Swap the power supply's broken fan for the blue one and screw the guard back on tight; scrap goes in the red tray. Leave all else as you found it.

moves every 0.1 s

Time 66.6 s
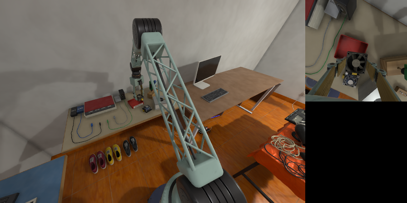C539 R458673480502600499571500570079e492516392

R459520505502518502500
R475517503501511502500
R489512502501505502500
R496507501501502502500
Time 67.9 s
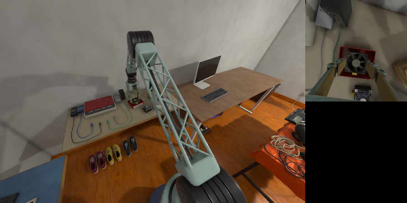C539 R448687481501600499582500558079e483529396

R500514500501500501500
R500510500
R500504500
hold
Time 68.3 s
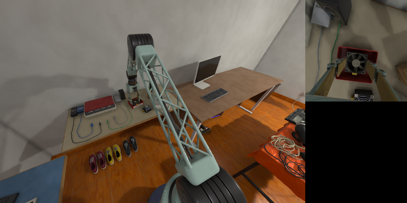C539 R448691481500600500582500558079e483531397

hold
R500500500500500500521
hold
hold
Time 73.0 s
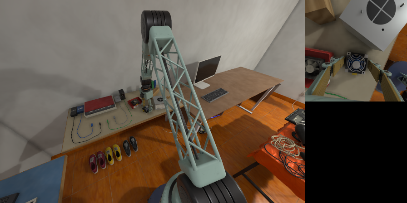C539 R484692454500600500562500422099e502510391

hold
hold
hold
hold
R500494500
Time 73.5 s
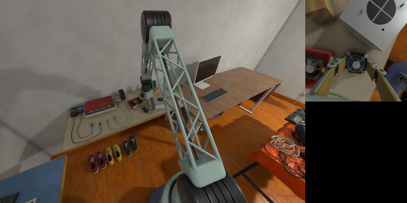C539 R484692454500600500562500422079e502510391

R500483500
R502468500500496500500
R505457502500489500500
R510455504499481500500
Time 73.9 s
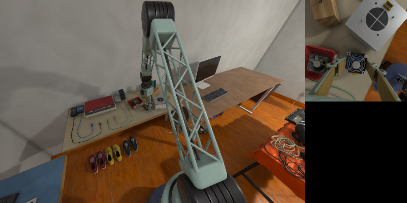C539 R485680454500600501568501427079e504502385

R513459507499474500500
R515467508499469500500
R517474508499467499500
R517480509500466499500
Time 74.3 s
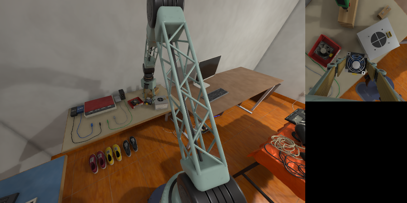C539 R491665457500600500593500462079e510494380

R516485509500466500500
R517488508500467500500
R517490509500467499500
R517492508500466499500
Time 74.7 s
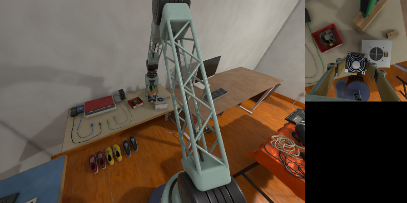C539 R498660461499600500599501512079e515492379

R517494508500466499500
R517496508500467500500
R516497508500467500500
R516499508501467500500
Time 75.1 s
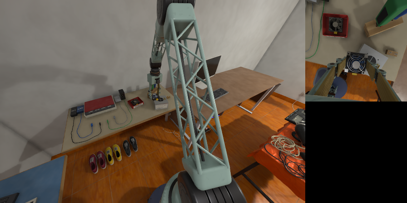C539 R504658464500600499585501553079e519492380

R517500508501466500500
R517502508501466500500
R516503508500467499500
R516504508500467499500
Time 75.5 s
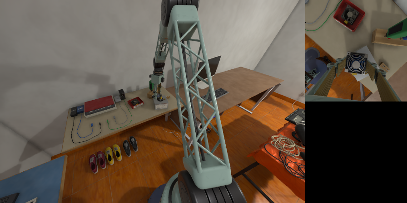C539 R512659468499600500542501591079e524494382

R517506508501467499500
R516509508501469500500
R513510507501473500500
R510510505500480500500
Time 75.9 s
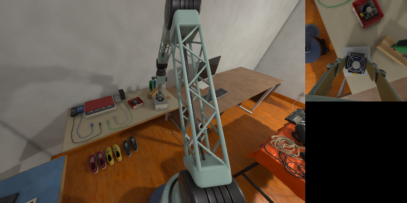C539 R519662471500600500498500600079e527497385

R506510503500487499500
R504508502501492499500
R501506501
R501502500500499500500
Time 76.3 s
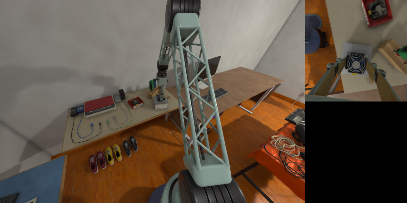C539 R521666472500600500484500599079e528499387

R500501500500499500500
hold
hold
hold
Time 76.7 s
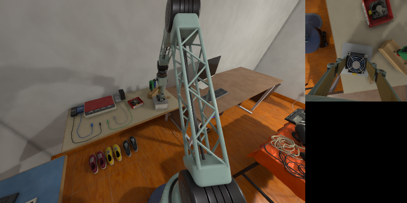C539 R521666472500600500483500599079e528499387

hold
R500501500
R500503500
R500505500
R500505500
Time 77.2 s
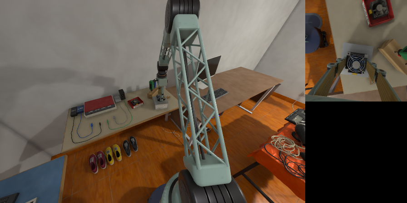C539 R521667472500600500483500599079e528500388

R500505500
R500505500
R500505500
R500505499
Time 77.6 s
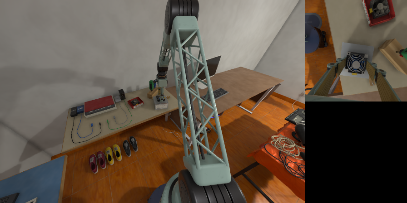C539 R521670472500600500483500599079e528501389

R500504499
R500503500
hold
hold
R500500500500500500521
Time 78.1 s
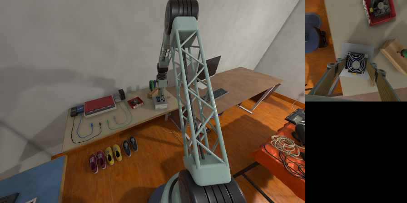C539 R521671472500600500483500599079e528502389

hold
hold
hold
hold
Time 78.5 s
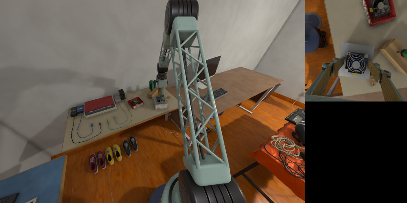C539 R521671472500600500483500599100e528502389

hold
R500498500
R500486500
R500474500
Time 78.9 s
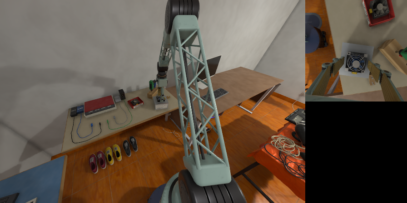C539 R521667472500600500483500599100e528501388

R500468499
R502472503
R514483517499499500500
R528495534499498500500
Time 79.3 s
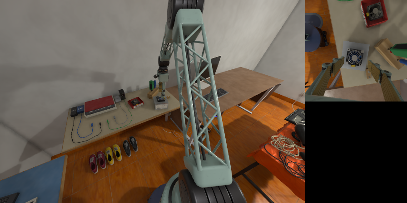C539 R523657475500600501482499598100e530496385

R538510544499498501500
R541518547500498501500
R541525546501498500500
R539530545
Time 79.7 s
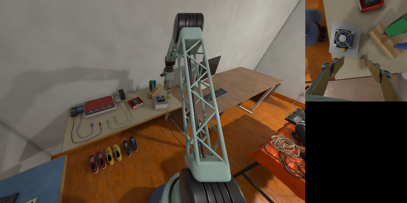C539 R541664495499600498479502598100e539512397

R535534541502498499500
R530536534
R520532522
R510524512
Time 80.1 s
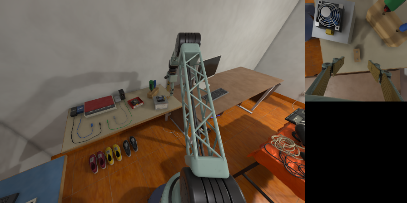C539 R552678507499600497477502597100e547531408

R504513505
R503508502
R502504500
hold
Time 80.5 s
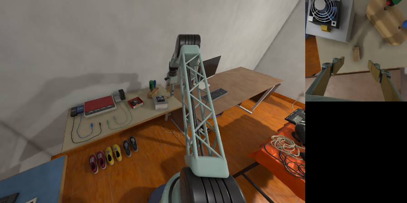C539 R553680508500600499478501597100e547533409

hold
hold
R500507501500500500460
R500514501500500500460
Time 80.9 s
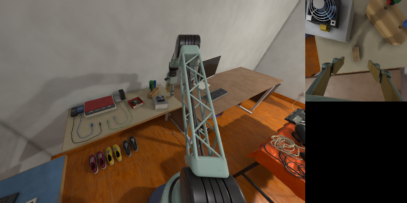C539 R553682508500600500478500597100e547533409

R500515501500500500460
R500510500501500500460
R500504500501500500460
R500502500500500500460
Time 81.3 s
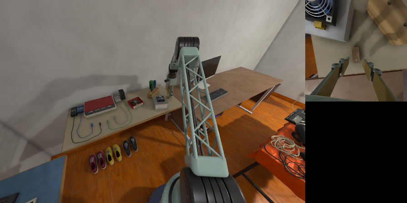C539 R553686508500600500478500597055e547536410

R500500500500500500460
R500500500500500500470
hold
hold
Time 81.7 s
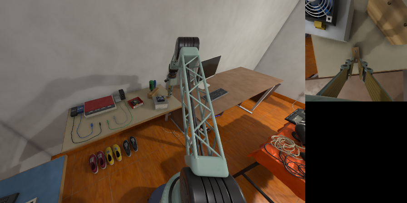C539 R553686508500600500478500597018e547536411

hold
R500500500500500500482
hold
hold
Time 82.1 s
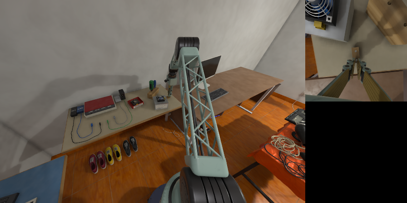C539 R553686508500600500478500597008e547536411

hold
R500493500
R500481500
R498469497500498500500
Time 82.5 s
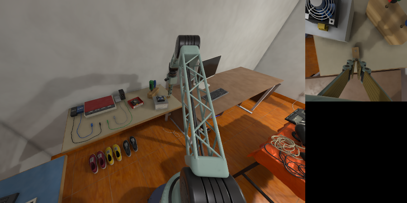C539 R553681508500600500477500597008e547534410

R493463492500494500500
R485461484499487500500
R477458476499480500500
R471458469499475500500
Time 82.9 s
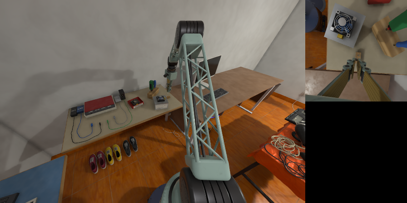C539 R545664500500600502456498590008e544518401

R467461465498471500500
R468468465497471500500
R469478468497473500500
R476489475498479500500
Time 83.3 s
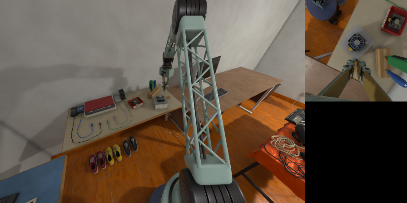C539 R532652487500600502424499565008e536501389

R485500484498487500500
R493506492498493501500
R497507497
R498503499499499501500
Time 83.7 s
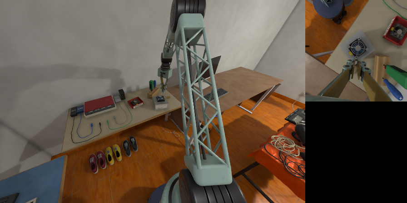C539 R529653483500600500419500558008e533499388

hold
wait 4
R500501500
R500503500
R500505500
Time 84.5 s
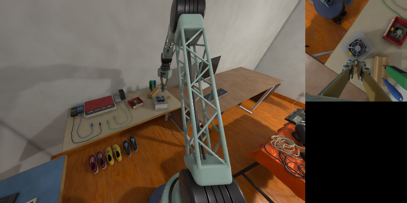C539 R529654483500600500418500558008e533500388

R500505500
R500504500
R500504500
R500505500
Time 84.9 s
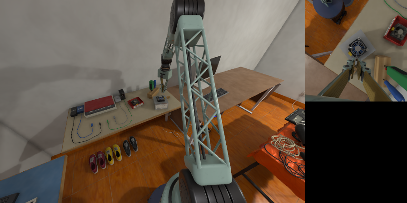C539 R529656483500600500418500558008e533501389

R500505500
R500504500
R500503500
R500504500
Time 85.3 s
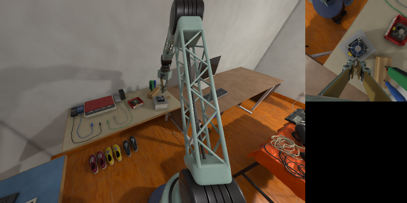C539 R529658483500600500418500558008e533501390

R500505500
R500505500
R500505500
R500505500
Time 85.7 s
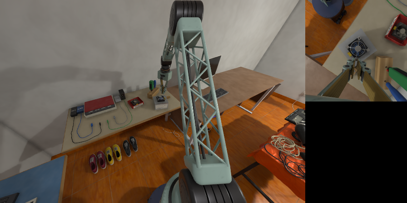C539 R529660483500600500418500558008e533503390

R500505500
R500505500
R500505500
R500505500
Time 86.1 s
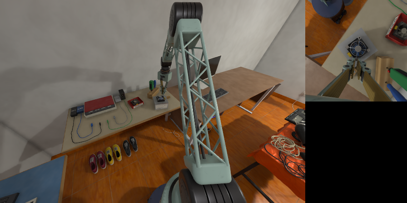C539 R529662483500600500418500558008e533504391

R500505500
R500504500
hold
hold
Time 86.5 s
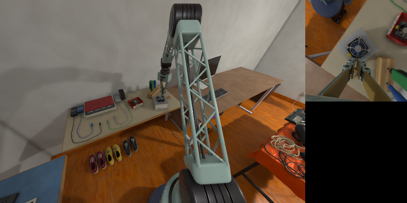C539 R529664483500600500418500558008e533504392

hold
hold
R500500500500500500510
hold
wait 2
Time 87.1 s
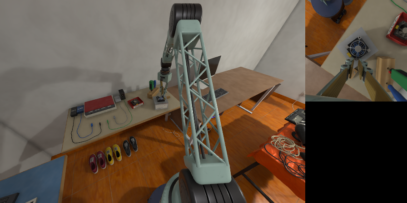C539 R529664483500600500418500558018e533504392

hold
hold
R500494500
R500485500
R504482507
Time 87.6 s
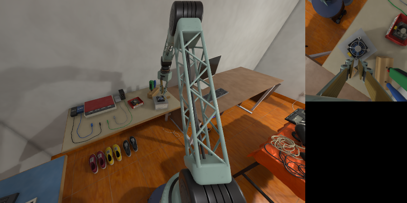C539 R529659484500600500418500558018e533503391

R512489519
R519507530
R523524536
R522538534
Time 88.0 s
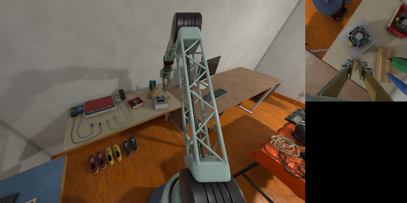C539 R537664496500600499418500558018e537511397

R517546527
R510541516
R505531507502499499500
R502518502
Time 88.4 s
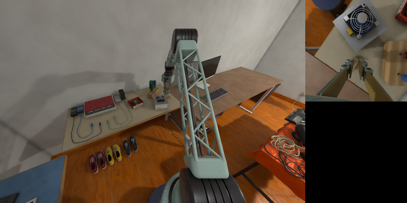C539 R541678502499600498418501557018e540526406

R500510501
R500505500
hold
R500501500
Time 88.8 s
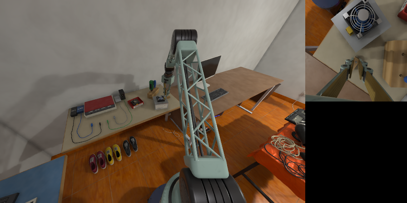C539 R541680502500600500418500557018e540527407

hold
hold
hold
R500506500
R499513500
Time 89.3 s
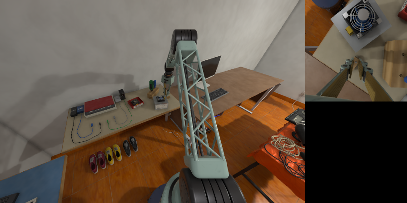C539 R541681502500600500418500557018e540527407

R499515500
R500511500
hold
hold
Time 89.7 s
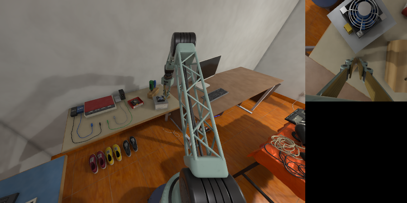C539 R541686502500600500418500557018e540530408

R500500500
hold
hold
hold
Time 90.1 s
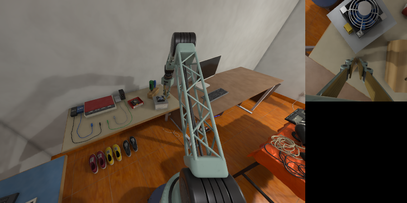C539 R541686502500600500418500557018e540530408

R500499500500501500482
hold
hold
hold
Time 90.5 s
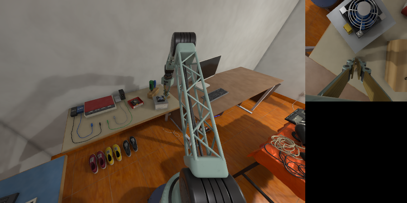C539 R541686502500600500418500558008e540530408

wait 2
R500498500
R500487500
R499473500
R497456496
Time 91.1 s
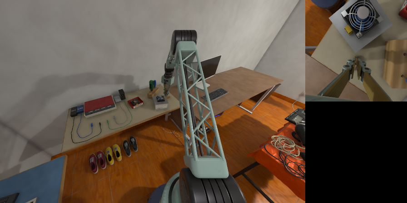C539 R541680502500600500418500558008e540526406

R494447491
R488444481
R481450472
R474460462
